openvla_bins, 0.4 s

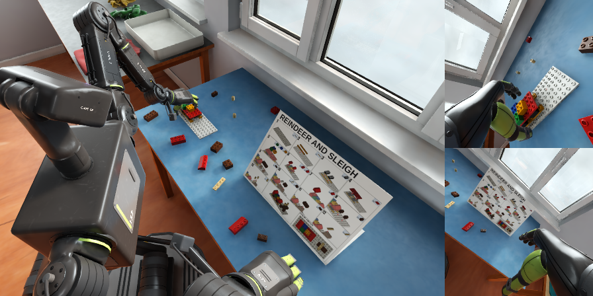R 67 252 492, 2 66 75, 78 -48 40, 96, tips 15 -12 123, 21 106 124, 4 106 125, -13 107 122, -28 104 102. L -163 -173 1193, -6 31 95, -86 46 -21, 73, tips 15 -3 124, 24 -91 126, 6 -91 125, -10 -40 65, -22 -40 59. Base. Camera 875, -2 -66 -75

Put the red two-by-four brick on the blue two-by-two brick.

128 128 128 128 128 128 255 128 128 128 128 128 128 128 128 128 128 128 128 128 128 128 117 159 109 91 146 139 202 128 128 128 128 128 128 128 128 128 128 128 128 127 129 128 128 128 128
